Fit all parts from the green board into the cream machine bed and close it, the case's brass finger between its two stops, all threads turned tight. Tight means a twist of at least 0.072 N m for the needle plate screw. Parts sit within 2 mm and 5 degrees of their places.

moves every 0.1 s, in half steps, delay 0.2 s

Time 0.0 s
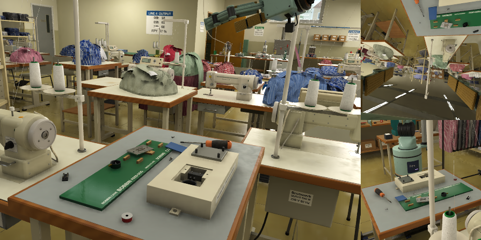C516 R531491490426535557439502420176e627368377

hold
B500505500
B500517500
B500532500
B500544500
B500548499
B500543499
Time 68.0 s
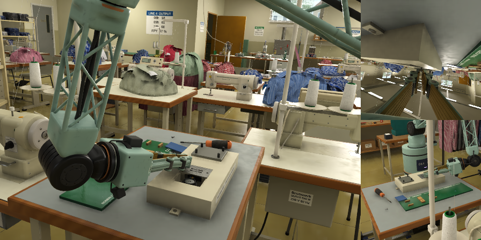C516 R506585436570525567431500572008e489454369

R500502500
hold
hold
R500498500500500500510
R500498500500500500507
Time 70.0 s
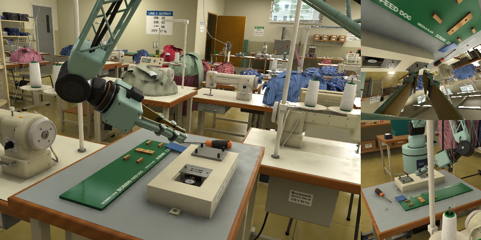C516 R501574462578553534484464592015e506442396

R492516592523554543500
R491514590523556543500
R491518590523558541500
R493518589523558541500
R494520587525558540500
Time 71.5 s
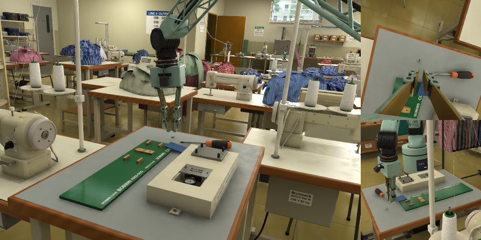C516 R495588528510600499595490472015e547446446

R500514506
hold
hold
R499500498502500499500
R500500500
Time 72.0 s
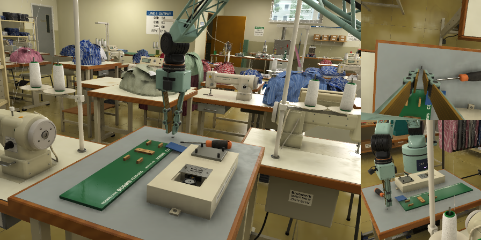C516 R494592533501600502592500460015e550445448

hold
hold
hold
R500506500500502500500
R500512500500504500500
R498522501500504500500
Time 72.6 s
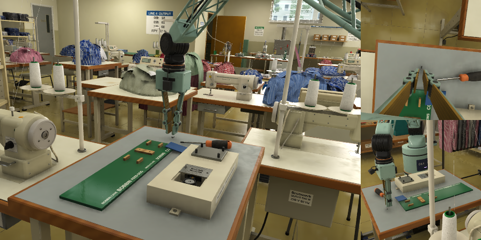C516 R494592533501600503592500460015e550445447

R498524501500504500500
R500522500
R500514500
R500508500
R500506500
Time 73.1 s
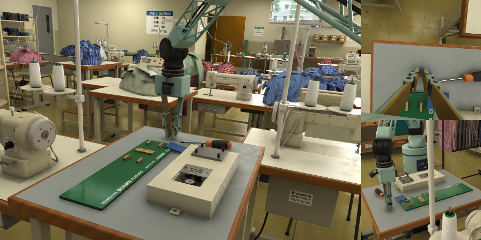C516 R494597533502600503590500457015e549448449

hold
hold
R500500500500500500492
R500500500500500500492
R500500500500500500485
hold
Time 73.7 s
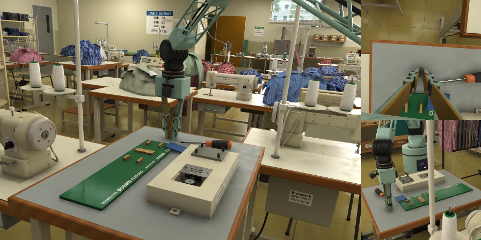C516 R494599533501600503590500457015e549448449

hold
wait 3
R500488500
R501472497
R505450483495488493500
R509440465491474486500
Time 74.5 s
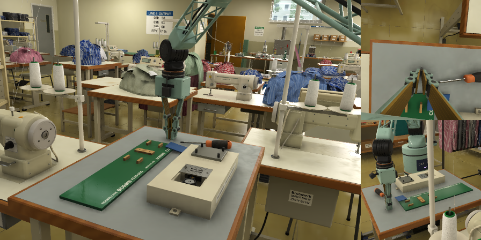C516 R494598533501600503590500457008e549448449

R512446445488458477500
R517458428483448470500
R518468419481442464500
R518472417479442463500
R518476417478442461500
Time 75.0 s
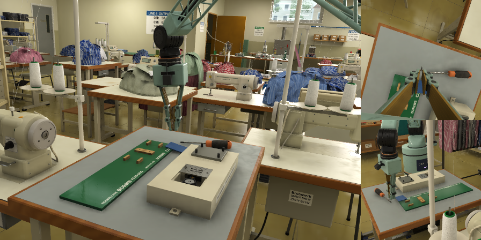C516 R497585522513599499598487484008e547441442

R520480417478442461500
R519482415478442461500
R520482412478444461500
R518484413476444462500
R519484415475444460500
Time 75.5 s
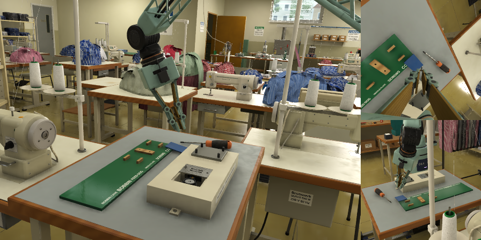C516 R502578500543590498583461540008e535439430

R520486412477446459500
R519488410477448459500
R520490412477450459500
R520492412477450457500
R522494412477452457500
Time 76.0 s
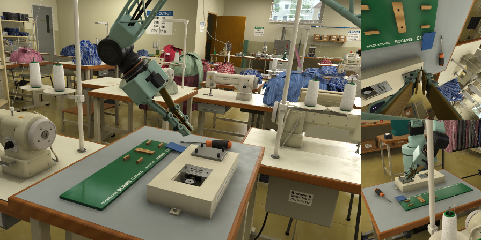C516 R507574477568572511537453580008e522437413

R524494411478452457500
R525498413478454457500
R524500411480456456500
R525506413480458456500
R525510413482460455500
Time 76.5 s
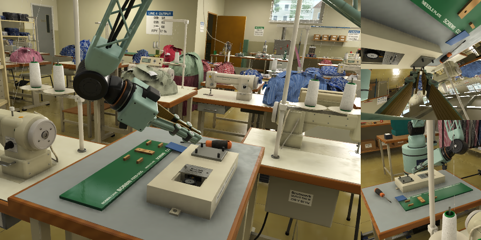C516 R514573454580549535480467592008e509437393

R523520422484464459500
R518530432487472464500
R514538455492484477500
R507538478496494489500
R504528494497500497500
